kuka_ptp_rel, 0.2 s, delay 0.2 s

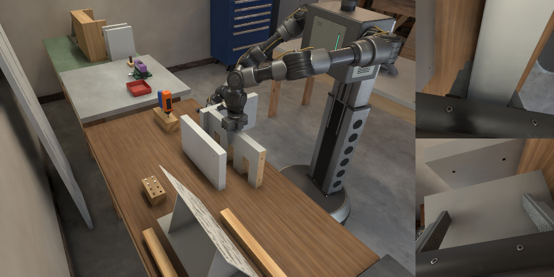R joints 43 23 -74 47 7 42 142, 676 -114 99, 52 85 -3, -1 -3 -100, 109. L joints 89 2 -121 55 -64 16 68, 632 122 140, 0 1 -100, -98 -21 0, 35. Torso joints 806. Base. Camera 1105 1108 937, -27 -76 -59, -94 34 -1

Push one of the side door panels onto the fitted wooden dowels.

R: PTP_REL {A1 0.58, A2 1.00, A3 -1.44, A4 2.16, A5 -0.18, A6 -2.60, A7 -1.08}
R: GRIP(110.0)
L: PTP_REL {A1 -0.03, A2 0.04, A3 -0.03, A4 -0.09, A5 0.05, A6 0.07, A7 -0.11}
L: GRIP(0.6)
SET_base({forward -0.1, left 0.0, turn_left -0.04})
